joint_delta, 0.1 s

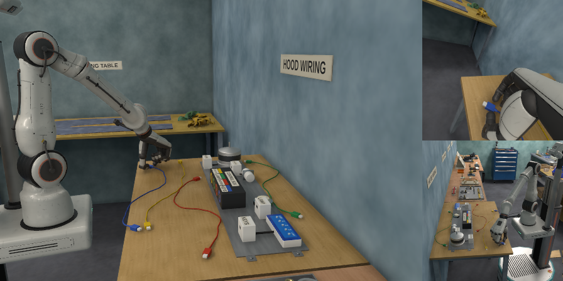R joints -30 -2 134 40 20 -51, 436 307 -2, -10 10 -99, 77 63 -1, 15, tips 24 41 154, 24 92 157, 9 62 105, -14 57 94, -30 56 84. Torso joints 411. Base. Camera 251 -1172 483, 29 93 -24, 95 -30 -2

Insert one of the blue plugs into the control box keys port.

R499502503513494490501t500500500i500500500m500500500r500500500l500500500 B500500500
